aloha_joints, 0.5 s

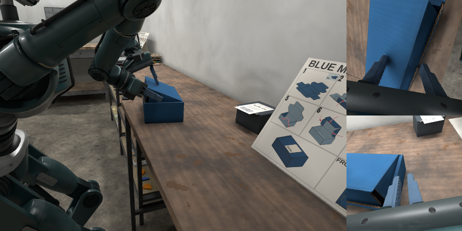R joints 125 22 -126 142 41 -82 126, 422 -90 109, 85 2 -53, 6 -100 6, 14. L joints 121 27 -110 118 90 -68 -12, 433 53 117, 38 -8 -92, -90 19 -39, 64. Torso joints 306. Base. Camera 181 -793 339, 37 85 -37, 92 -39 2
[2.116, 0.476, -1.918, 2.051, 1.571, -1.185, -0.215, 0.58, 2.182, 0.375, -2.200, 2.472, 0.712, -1.437, 2.202, 0.13, 0.306, 0.000, 0.000, 0.000]

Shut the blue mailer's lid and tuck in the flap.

[2.007, 0.406, -1.884, 1.785, 1.933, -1.356, -0.504, 0.58, 2.142, 0.617, -2.311, 2.305, 0.427, -1.324, 1.311, 0.13, 0.307, 0.000, 0.000, 0.000]
